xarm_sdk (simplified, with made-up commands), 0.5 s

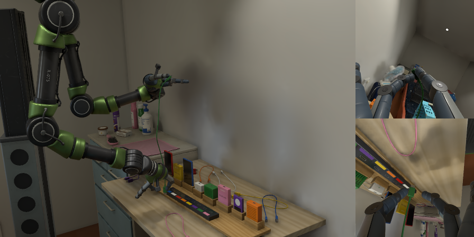R 402 -82 106, 23 51 -83, -97 13 -19, 68, tips 0 -23 146, 12 103 128, -12 21 147. L 469 -10 561, 35 -90 25, -89 -25 37, 46, tips 0 9 152, 12 -103 129, -12 -6 145. Base. Camera 161 -1550 748, 21 95 -23, 97 -23 -5
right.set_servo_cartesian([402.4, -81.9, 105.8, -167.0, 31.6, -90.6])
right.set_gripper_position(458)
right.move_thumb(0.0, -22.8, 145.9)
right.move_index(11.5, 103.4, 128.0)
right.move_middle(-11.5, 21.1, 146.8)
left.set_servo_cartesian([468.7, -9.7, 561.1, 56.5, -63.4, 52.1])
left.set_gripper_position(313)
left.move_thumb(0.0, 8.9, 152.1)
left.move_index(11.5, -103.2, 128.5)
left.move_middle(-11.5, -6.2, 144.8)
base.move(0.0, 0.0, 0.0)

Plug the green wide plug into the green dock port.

right.set_servo_cartesian([408.2, -73.2, 102.9, -167.7, 30.7, -93.9])
right.move_thumb(0.0, -21.8, 145.2)
right.move_index(11.5, 103.6, 127.8)
right.move_middle(-11.5, 20.8, 147.2)
left.set_servo_cartesian([469.2, -9.5, 561.0, 56.5, -63.4, 52.1])
left.set_gripper_position(214)
left.move_thumb(0.0, 0.2, 149.2)
left.move_index(11.5, -103.8, 128.7)
left.move_middle(-11.5, 3.5, 140.2)
base.move(0.0, -0.1, 0.0)
